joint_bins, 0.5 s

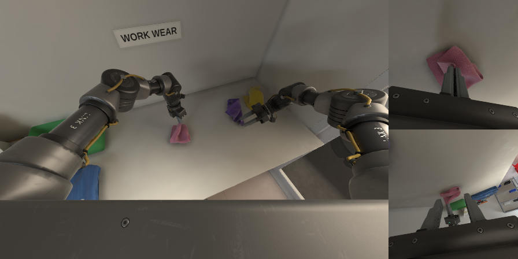R joints 77 37 -113 52 -44 60 30, 578 -287 152, -14 77 -62, -99 -7 14, 45. L joints 82 -1 -123 46 -55 23 -77, 627 88 97, -4 -13 -99, -66 -74 12, 2. Torso joints 843. Base. Head 0 56. Camera 121 0 747, 56 0 -83, 0 -100 0

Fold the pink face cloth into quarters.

128 128 128 128 128 128 128 103 128 129 129 131 129 125 128 5 128 128 128 128 128 128
